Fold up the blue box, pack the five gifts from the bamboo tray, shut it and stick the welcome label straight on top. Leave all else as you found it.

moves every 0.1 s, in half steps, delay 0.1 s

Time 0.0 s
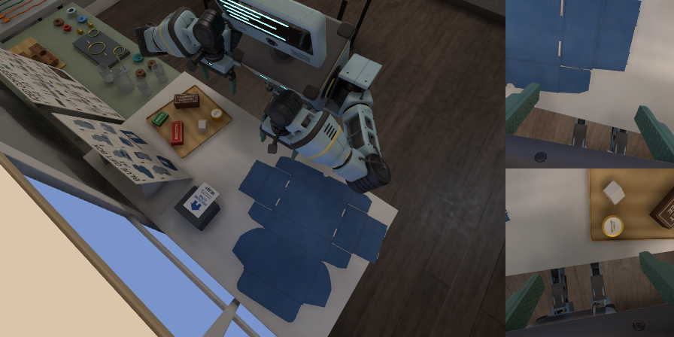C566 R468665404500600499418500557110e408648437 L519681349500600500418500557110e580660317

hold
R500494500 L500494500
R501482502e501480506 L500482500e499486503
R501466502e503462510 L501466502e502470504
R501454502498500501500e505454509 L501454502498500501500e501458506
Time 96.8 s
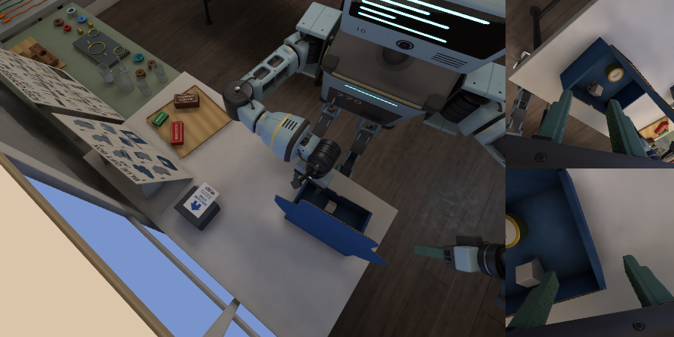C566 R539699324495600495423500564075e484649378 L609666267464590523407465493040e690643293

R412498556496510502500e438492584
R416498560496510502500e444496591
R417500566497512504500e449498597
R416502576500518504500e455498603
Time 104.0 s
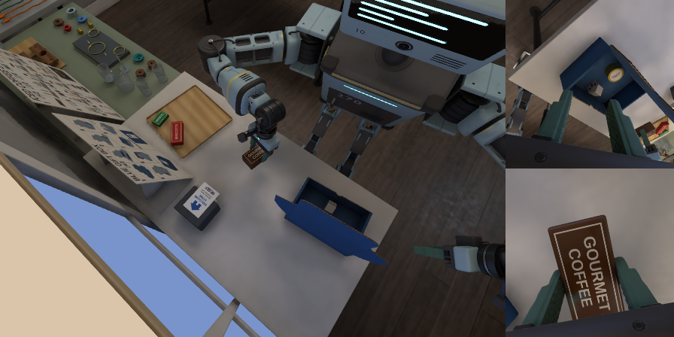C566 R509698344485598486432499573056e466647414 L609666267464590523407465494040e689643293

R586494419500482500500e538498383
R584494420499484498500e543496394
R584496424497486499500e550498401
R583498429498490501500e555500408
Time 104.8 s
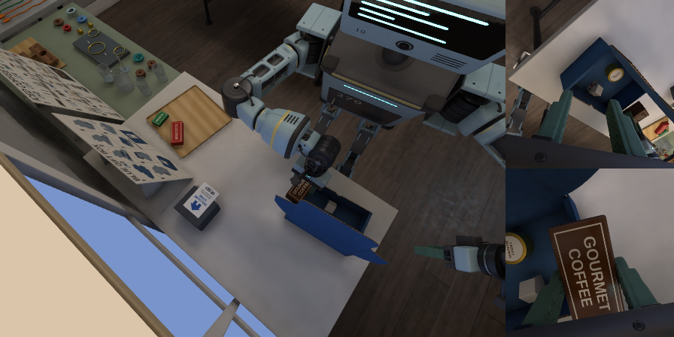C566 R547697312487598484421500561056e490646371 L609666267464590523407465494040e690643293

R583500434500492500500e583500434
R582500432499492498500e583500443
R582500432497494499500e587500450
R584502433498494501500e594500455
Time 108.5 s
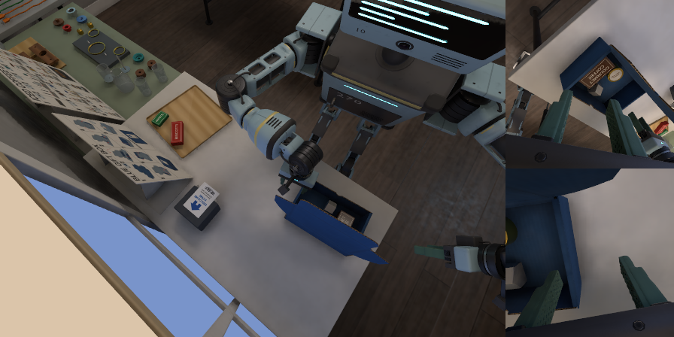C566 R528698323499600497410500544067e477649386 L609666267464590523407465493040e690643293

R406500563505490497500e452500589
R398502565504484498500e455500598
R398504565502482499500e461500602
R398504565500484500500e470500602
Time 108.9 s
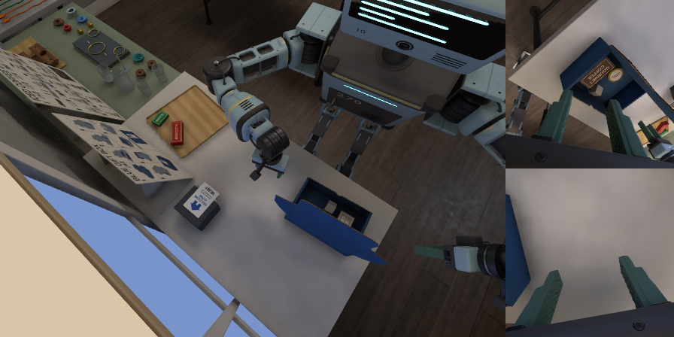C566 R506698337500600500406500535067e467649407 L609666267464590523407465493040e690643293

R397506566500484500500e478500600
R398504563500484500500e487496591
R398504565503484501500
R398504565501484502500
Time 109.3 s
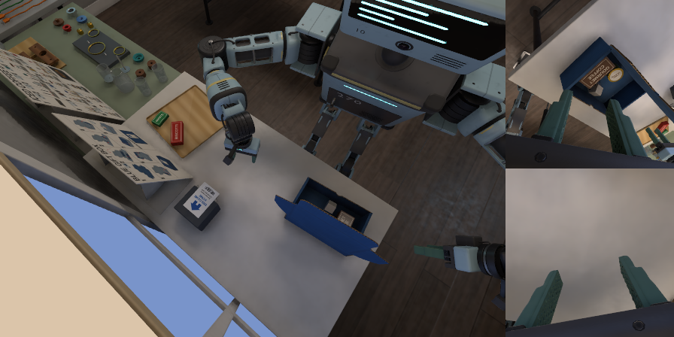C566 R483699351500600500403501523067e464649429 L609666267464590523407465493040e690643293

R398506563500486500500
R396504564500486500500
R396504564500484500500
R396504564500484500500
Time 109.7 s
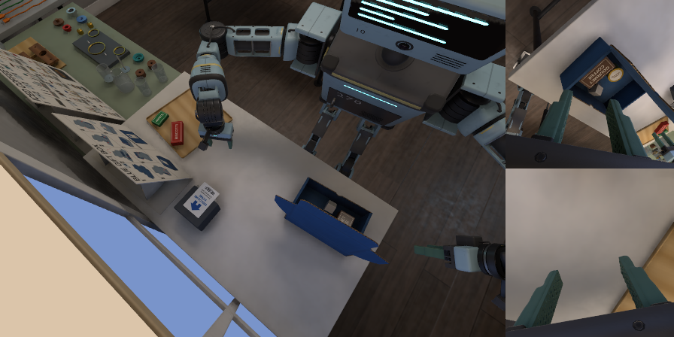C566 R457701367500600500401501511067e465649445 L609666267464590523407465493040e690643293

R396504564500484500500
R398504563500484500500e507492535
R396504564501484502500e506492524
R394504565501484502500e503494514
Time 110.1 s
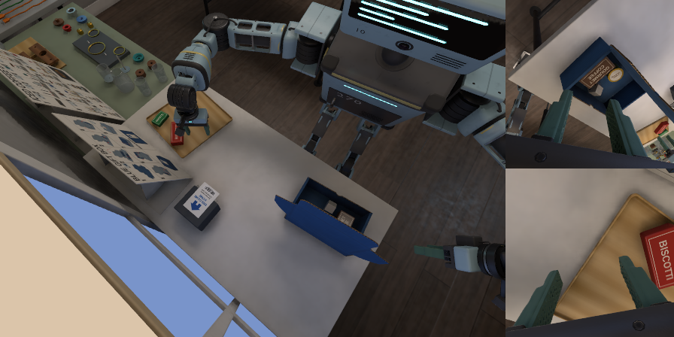C566 R437701380501600500400501500067e466648452 L609666267464590523407465493040e690643293

R396506564500484500500e501500502
R403504560500484500500
R443502537501490502500
R481500510
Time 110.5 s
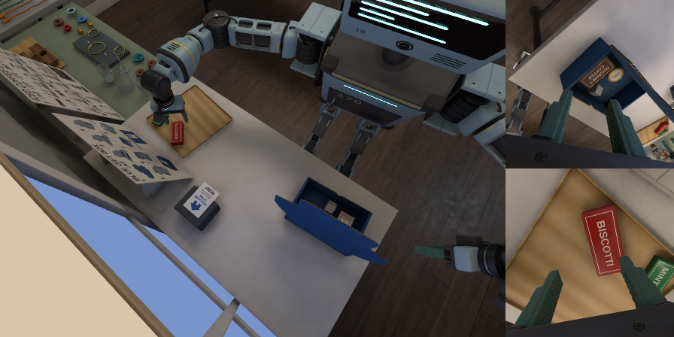C566 R415702394501600500401501488067e466648452 L609666267464590523407465494040e690643293

hold
hold
hold
hold
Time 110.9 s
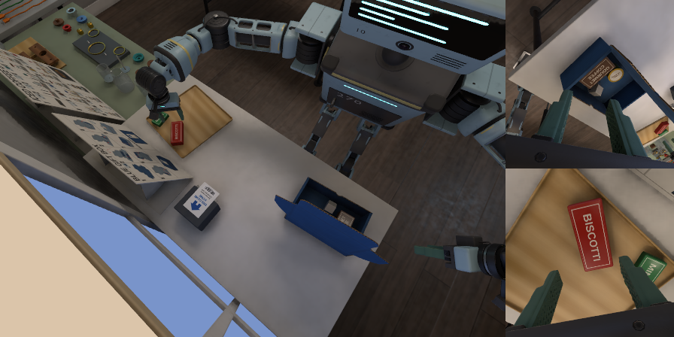C566 R415702394500600500401500488067e466648452 L609666267464590523407465493040e690643293

R497534490500500500503
R495566482
R497574481
R497566486
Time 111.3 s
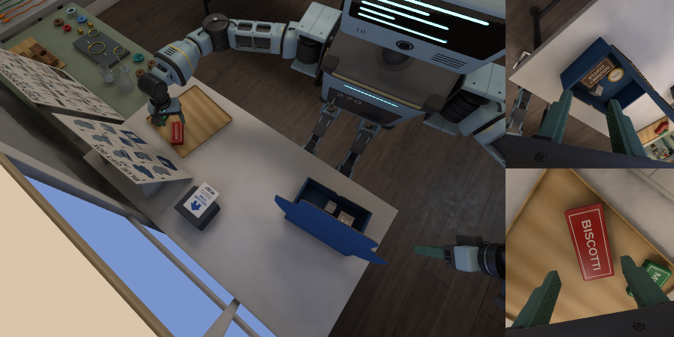C566 R414712391500600500401500488070e465651448 L609666267464590523407465493040e690643293

R498558492
R499546498
R500526500
R500508500
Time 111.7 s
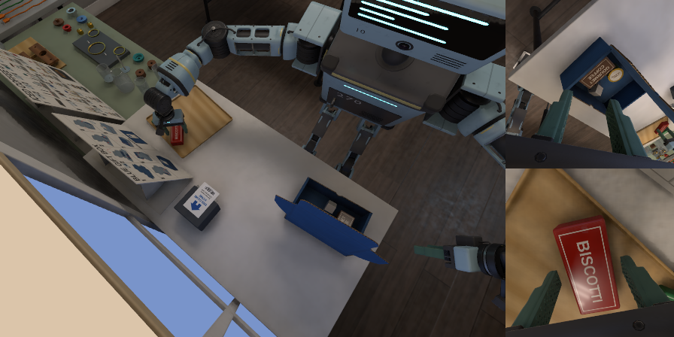C566 R414723390500600500401500488070e465654446 L609666267464590523407465494040e690643293

hold
hold
R500500500500502500496
hold
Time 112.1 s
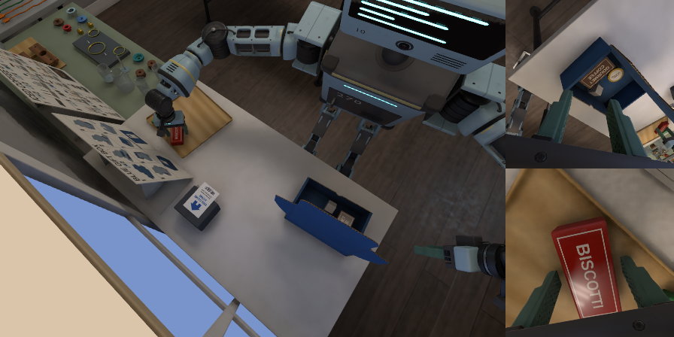C566 R414724390500600500401500489066e465654446 L609666267464590523407465493040e690643293

R500500500500500500496
hold
R500500500500500500496
hold
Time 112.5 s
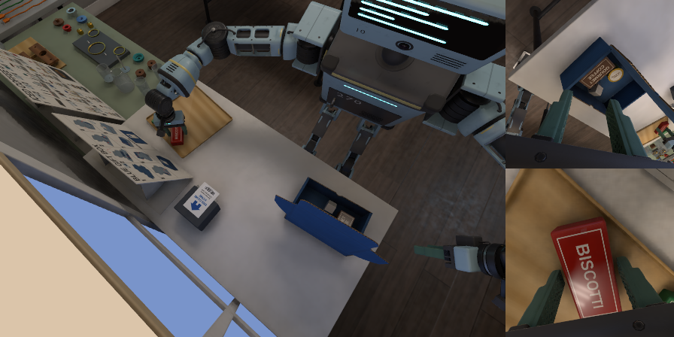C566 R414724390500600500401500489058e465654446 L609666267464590523407465493040e690643293

R500500500500500500496
hold
R500500500500500500496
hold
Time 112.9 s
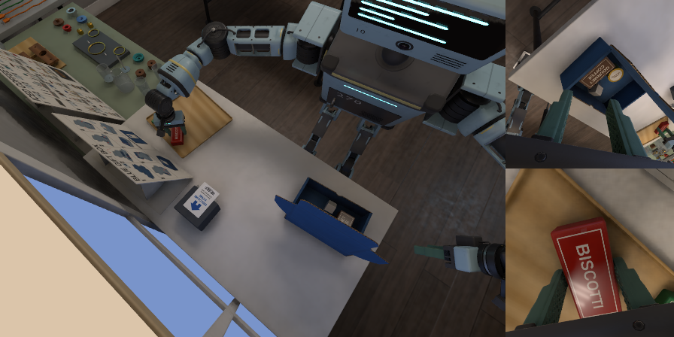C566 R414724390500600500401500489050e465654446 L609666267464590523407465493040e690643293

R500500500500500500496
hold
R500492500
R502456499
R510420493
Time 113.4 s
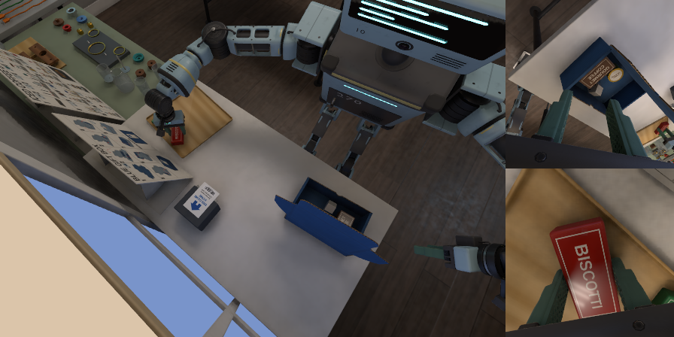C566 R414717389500600500401500489049e465653447 L609666267464590523407465493040e690643293

R542422476500506500500
R573448459500512500506e500478513
R592472447500514500500e501486506
R600486441502516499500
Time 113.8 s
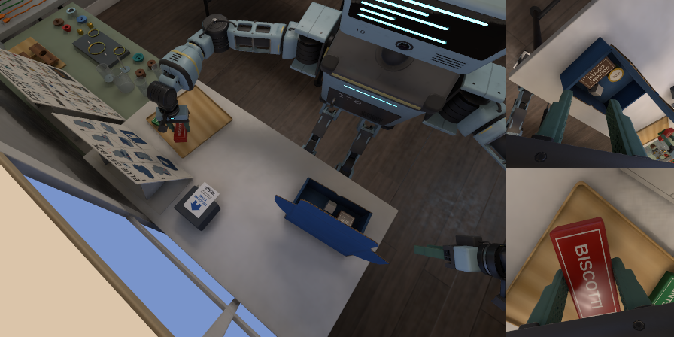C566 R430706380499600500400499498049e466649450 L609666267464590523407465494040e690643293

R604492441502516499500
R604494441499516498500
R604492441499516498500
R606492440500518500500
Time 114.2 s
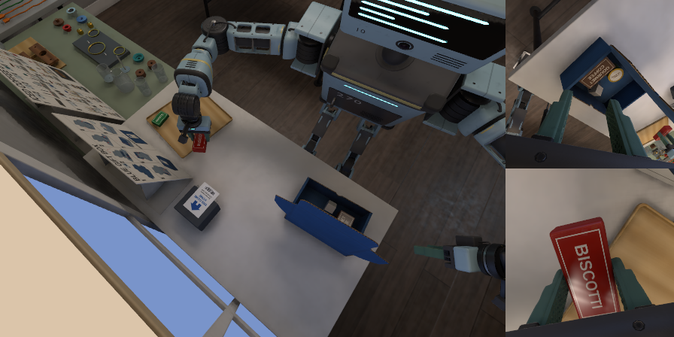C566 R451705368500600500400500509049e465649445 L609666267464590523407465494040e690643293

R603492439500516500500e494498449
R603492439499516498500e495496439
R602492440499516498500e498500431
R604492441500516500500e500502428
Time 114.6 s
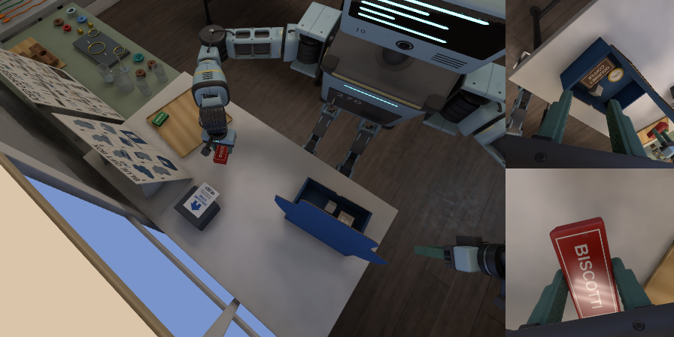C566 R474703355500600500402500521049e464649432 L609666267464590523407465494040e690643293

R603492442500516500500e505502416
R602492440500516500500e511504413
R602492440500516500500e517502408
R602490440500518500500e524498404
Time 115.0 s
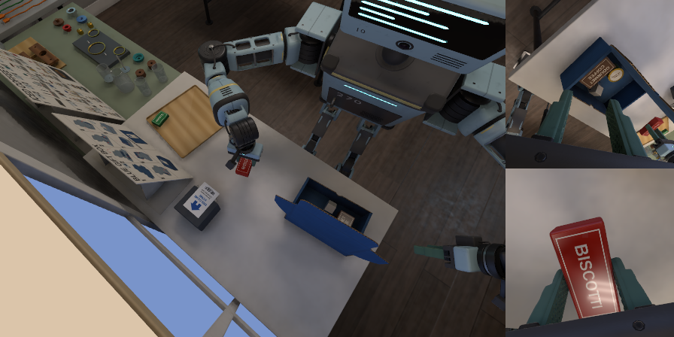C566 R497701342500600500406500533049e466650413 L609666267464590523407465494040e690643293

R603492442500518500500e529500405
R602492440497516499500e537500406
R596494438497514499500e543498410
R592496438500512500500e550498410
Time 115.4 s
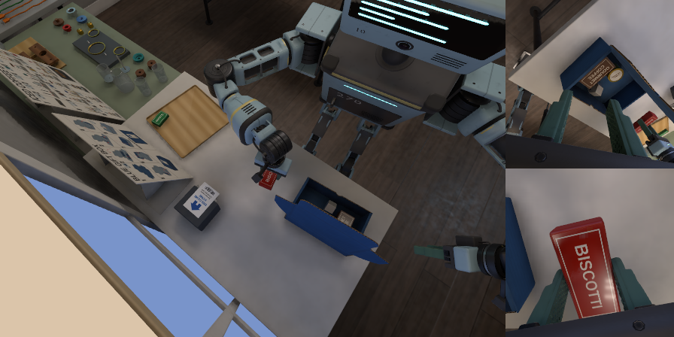C566 R522700327500600500411500546049e474650391 L609666267464590523407465494040e690643293

R586498436500510500500e556500414
R585502437498508501500e560502421
R582502437498508501500e566500424
R578510438497506499500e567504433
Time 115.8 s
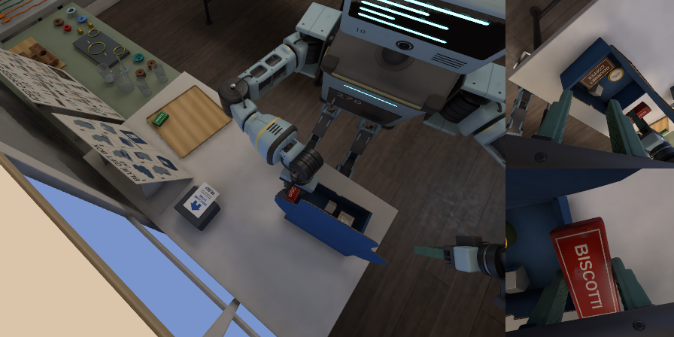C566 R538700315500600501414499551049e488650373 L609666267464590523407465494040e690643293

R570534448499506498500
R552562461500504500500
R527582479
R508586494
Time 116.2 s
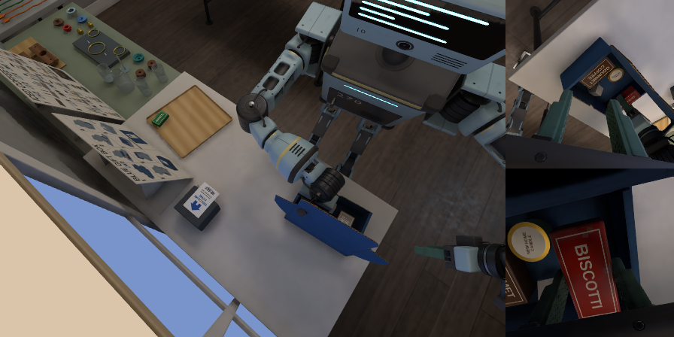C566 R550712306500600501416499554049e499656364 L609666267464590523407465493040e690643293

R498574501
R499552503e500522504
R499526503
R500506500
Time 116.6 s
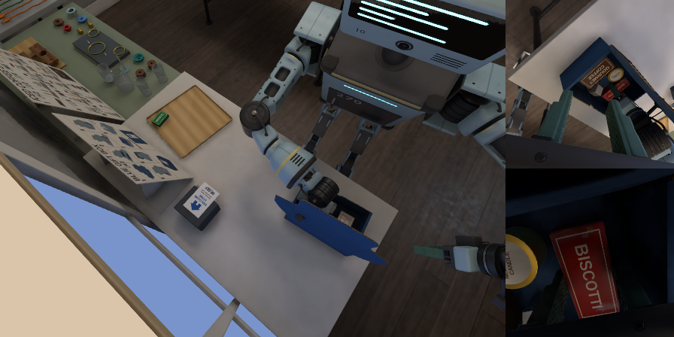C566 R550724306500600500415500553049e500662365 L609666267464590523407465494040e690643293

hold
hold
R500504500500500500515
R500504500500500500514
hold
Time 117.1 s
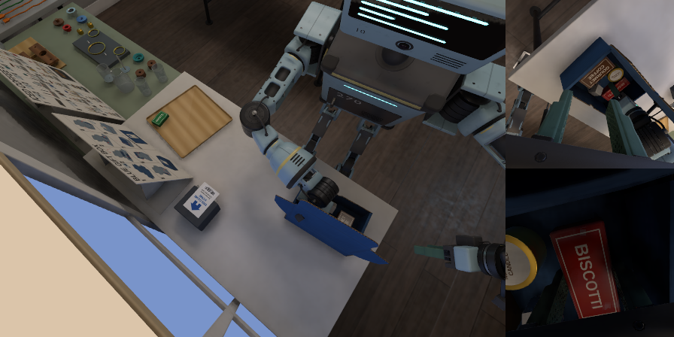C566 R550724306500600500415500553063e500662365 L609666267464590523407465493040e690643293

hold
R498488501
R500468500
R499446498
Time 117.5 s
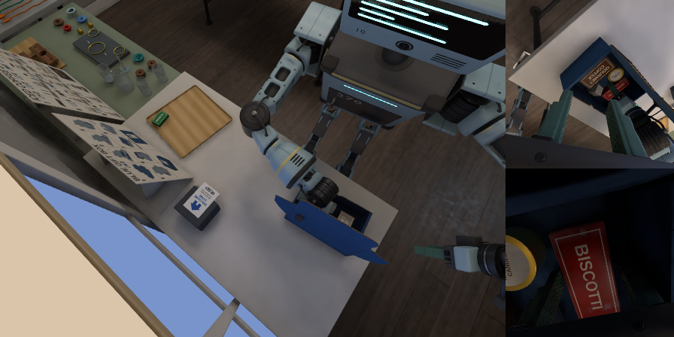C566 R550722306500600500415500553063e499661365 L609666267464590523407465493040e690643293

R500430500
R500420500e495456498
R499418498e498452496
R481436515496502502500
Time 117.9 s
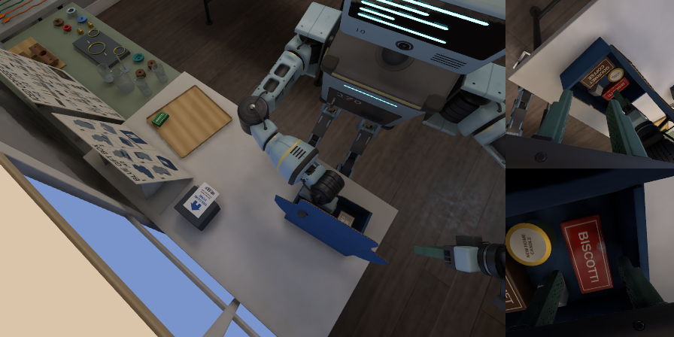C566 R550704306500600500415500553063e499652364 L609666267464590523407465494040e690643293

R446466544492502506500
R418488563489500508500
R412494569486500507500
R414494568489500508500e425490589
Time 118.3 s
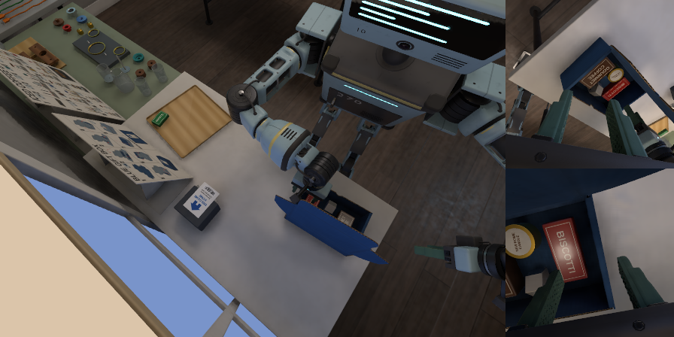C566 R535699318495599491416501554063e483649378 L609666267464590523407465494040e690643293

R414496568490500507500e434488594
R414498568492500506500e441494599
R408500571494500505500e445500610
R404502571493498504500e454500619
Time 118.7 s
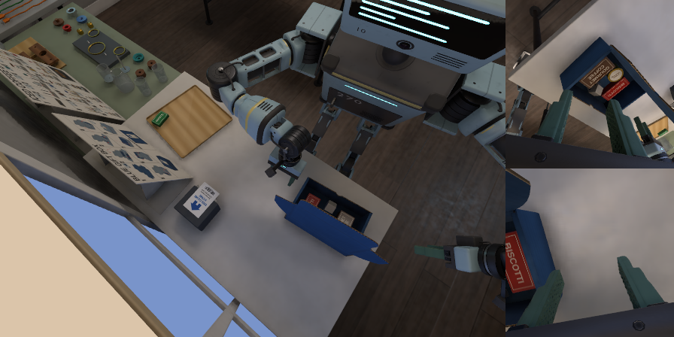C566 R515698333490598484416500554063e470648401 L609666267464590523407465493040e690643293

R402504572495498503500e465500622
R400504573497500504500e474500627
R400506573496500502500e487500626
R399506571496500502500
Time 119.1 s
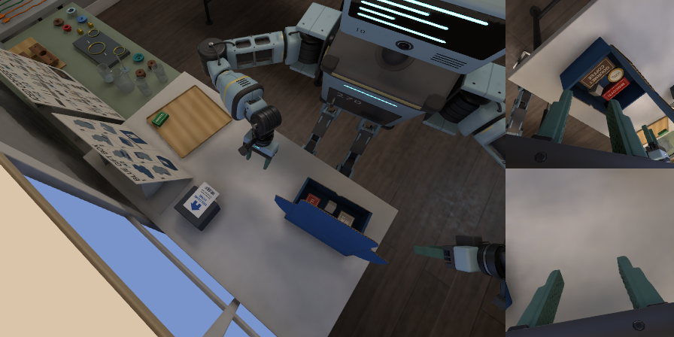C566 R495699347488597480415500553063e464648429 L609666267464590523407465493040e690643293

R400506573
R400506573497498504500
R399506571496498502500
R398504572496500502500
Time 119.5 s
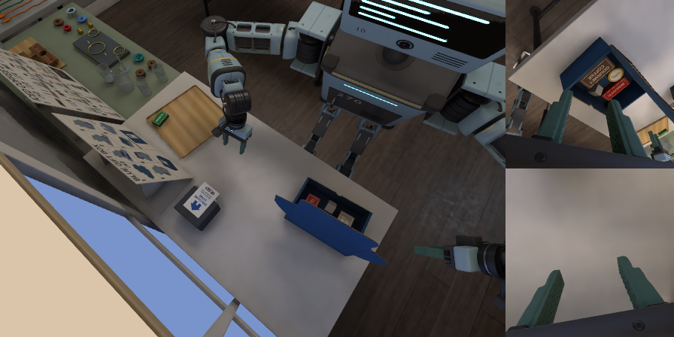C566 R473701363486596477415500552063e467647454 L609666267464590523407465493040e690643293

R399504571496500502500
R400506573496498502500
R400506573496498502500
R398504572496500505500e525498552
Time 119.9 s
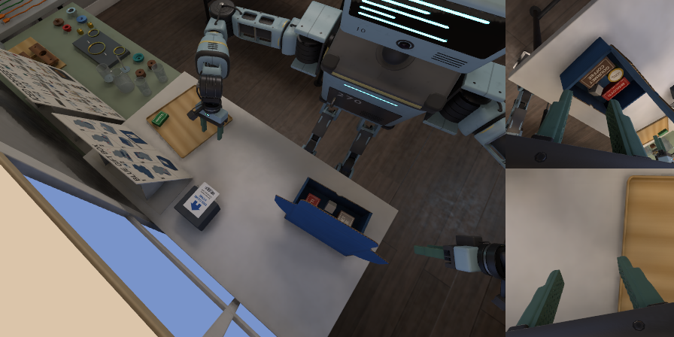C566 R450702379486596475414501552063e473646471 L609666267464590523407465493040e690643293

R398506572496500505500e520500539
R398506572e515500528
R398504572496498502500e511498517
R398506572495498503500e506502511
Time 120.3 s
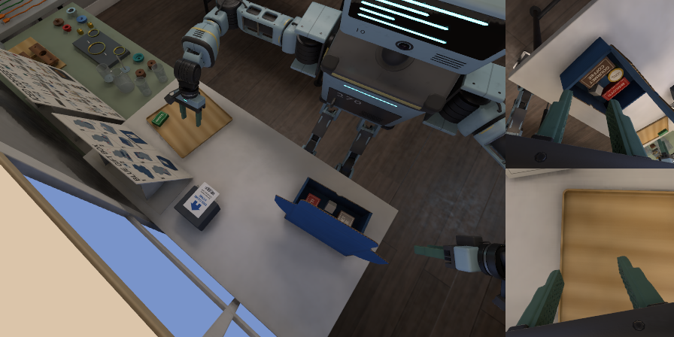C566 R428703395484595472414500551063e477646477 L609666267464590523407465494040e690643293

R397506575e500504500
R399504571497500504500
R397506570496498505500
R421504555
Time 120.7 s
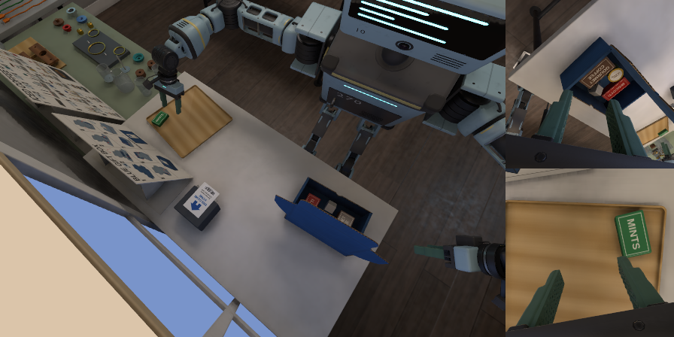C566 R405704411482593468414501550063e476646475 L609666267464590523407465493040e690643293

R466502525
R493500504
hold
R501500497
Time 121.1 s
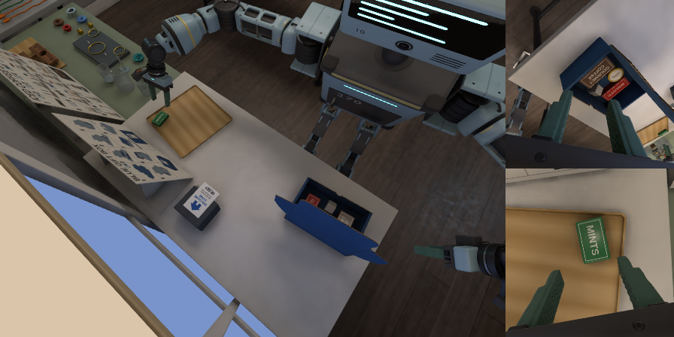C566 R397704417482593468413500550063e474646473 L609666267464590523407465493040e690643293

hold
R498506496
R489530488
R479558477
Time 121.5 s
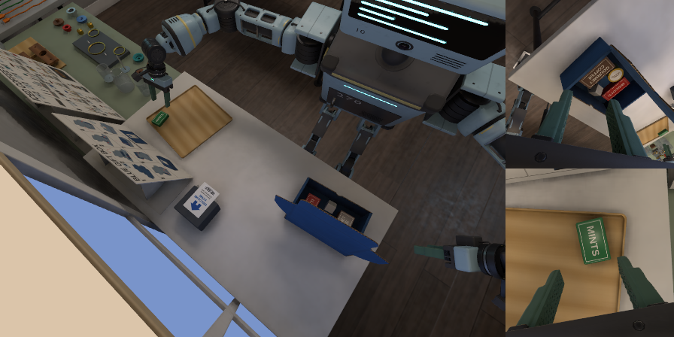C566 R397706416481593468413500550063e473647471 L609666267464590523407465494040e690643293

R475568475
R479560477
R484552482
R490542485
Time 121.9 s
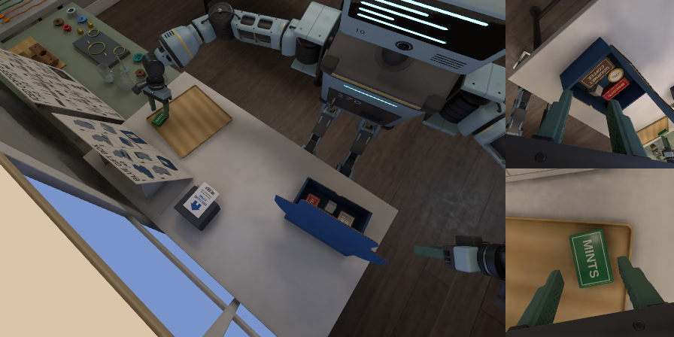C566 R392719411482593468413500550063e469650461 L609666267464590523407465493040e689643293

R495524491
hold
hold
hold
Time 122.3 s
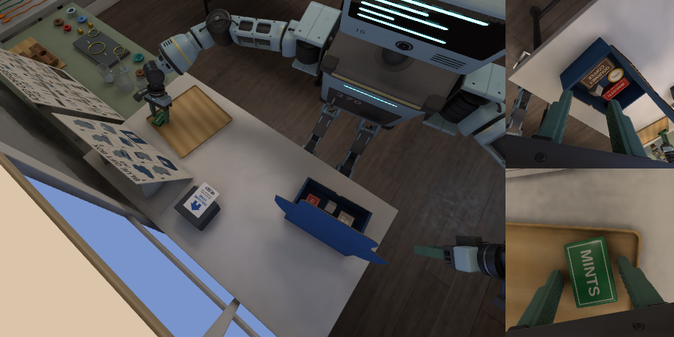C566 R391724409481593468413500550063e468651459 L609666267464590523407465494040e690643293

R498500501
R498500501500500500496
R500500500
R502500499500500500496
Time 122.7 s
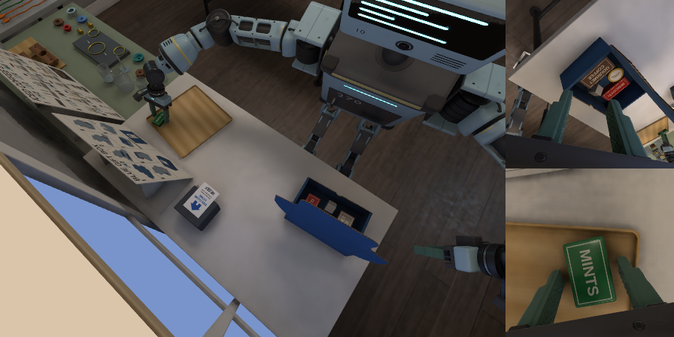C566 R391724409481593468413500550059e468651459 L609666267464590523407465493040e690643293

R500500500500500500496
hold
R500500500500500500496
hold
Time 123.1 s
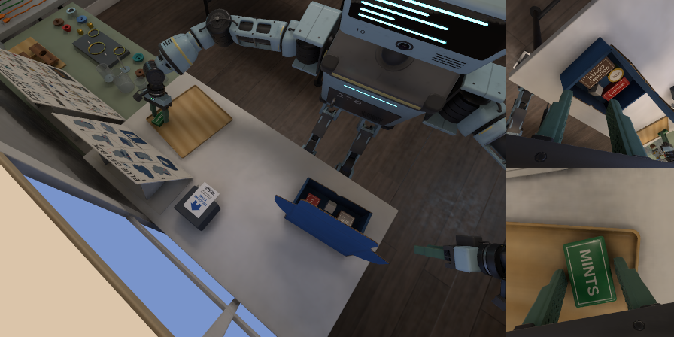C566 R391724409481593468413500550051e468651459 L609666267464590523407465493040e690643293

R500500500500500500496
hold
R500500500500500500496
hold
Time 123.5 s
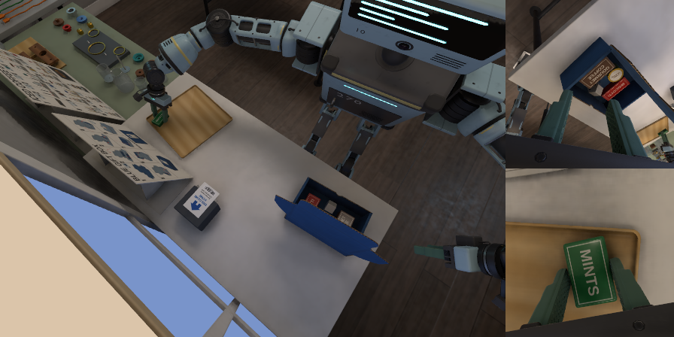C566 R391724409481593468413500550045e468651459 L609666267464590523407465493040e690643293

R500500500500500500496
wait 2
R500492500
R503454496
R513418491
R545424474
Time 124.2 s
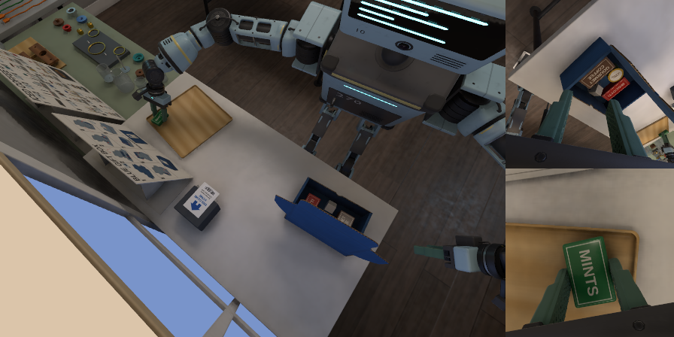C566 R392714408481593468413500550044e470649463 L609666267464590523407465493040e689643293

R577450453
R594476439500502500500
R602488435
R605494433
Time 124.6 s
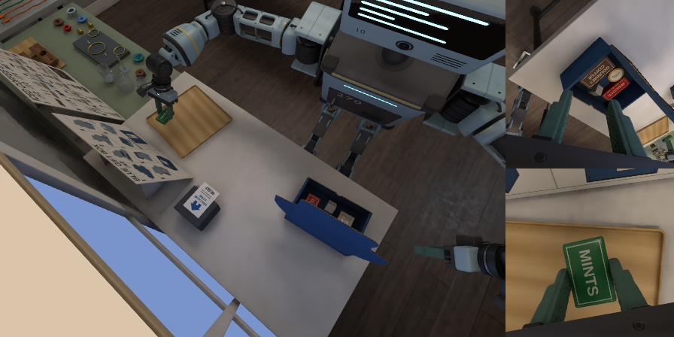C566 R409707398480593468414499551044e474646471 L609666267464590523407465493040e690643293

R606494435
R604494436
R603494434499502498500
R605494433
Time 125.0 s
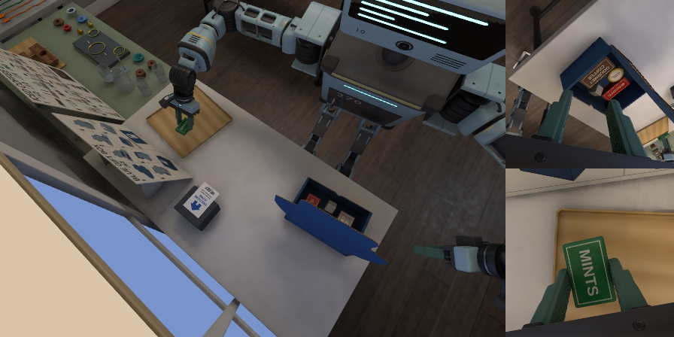C566 R432706384481593468414500551044e474646471 L609666267464590523407465494040e689643293

R605494433
R605494433500500500500
R605494433e476504445 Le502500499
R604494436e474500433
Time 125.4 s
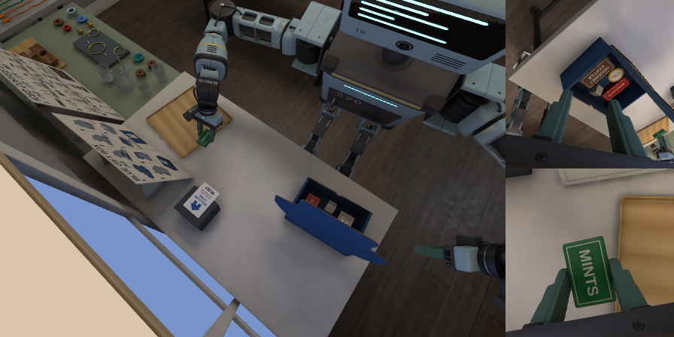C566 R458704367481593468415500552044e469648462 L609666267464590523407465493040e689643293

R602492435500502500500e474498421
R603494434
R603492434
R605492433
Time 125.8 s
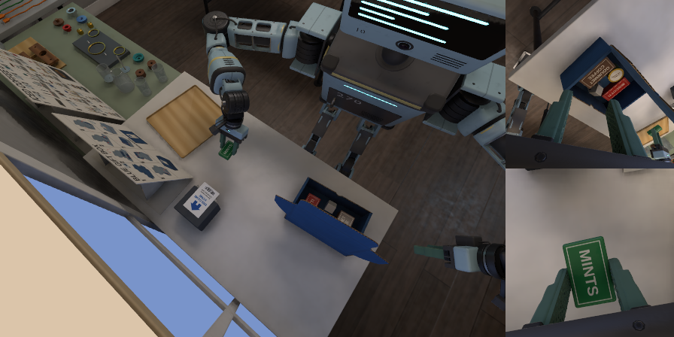C566 R479703354480593468415500553044e464648442 L609666267464590523407465494040e689644293

R603492434
R603494434500502500500e505498373
R605494433 Le500494500
R604492432
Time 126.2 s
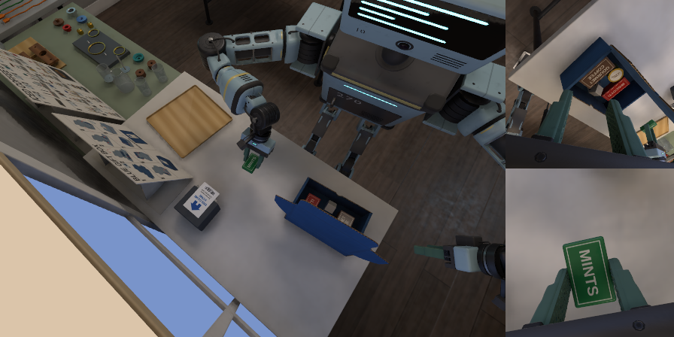C566 R505701338480593469416500554044e465648414 L609666267465591523407465494040e689643293

R602494433
R597496435
R593498435498500501500e556500391
R588500436e560498403
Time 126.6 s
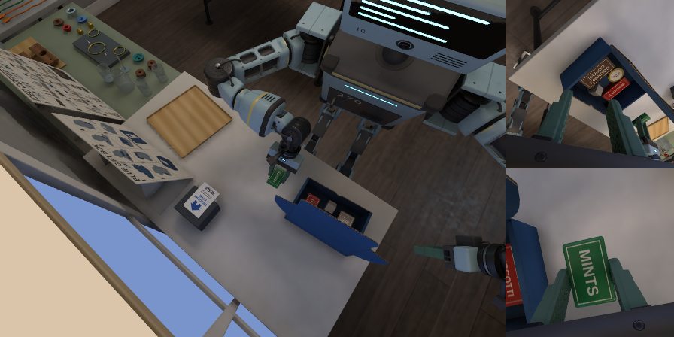C566 R524700325480593469416500554044e476648388 L609666267464590523407465494040e690643293

R585502435e566502411
R583506434e569504421
R580516438e573510428
R558546456e554528453
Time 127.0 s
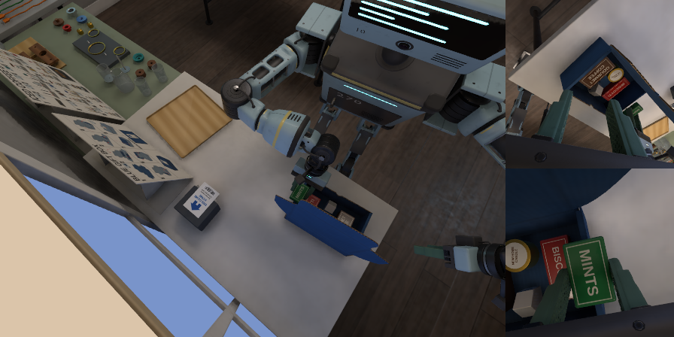C566 R543701311480593469416500554044e492649369 L609666267464590523407465494040e690643293

R533576476e534544475
R512574489e514540493
R502556499
R501528502
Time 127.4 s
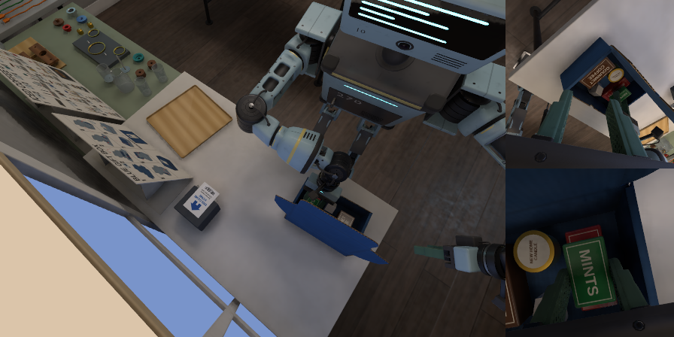C566 R550715306480593469416500554044e497658366 L609666267464590523407465494040e690643293

hold
hold
hold
R498502501500500500516 L500500500500500500510
hold
